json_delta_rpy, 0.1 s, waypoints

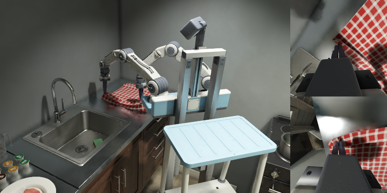R 563 210 1016, -15 -1 -99, 84 53 -13, 3. L 808 457 1007, 9 3 -100, 5 -100 -2, 2. Camera -1027 664 1886, 85 -26 -45, -28 -96 3

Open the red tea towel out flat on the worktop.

{"right": {"position": {"x": -13.4, "y": 10.9, "z": -6.2}, "rotation": {"roll": 0.2, "pitch": -0.1, "yaw": -0.1}, "grip": 0.00}, "left": {"position": {"x": -13.4, "y": 12.5, "z": -5.2}, "rotation": {"roll": 0.1, "pitch": -0.3, "yaw": 0.0}, "grip": 0.02}}
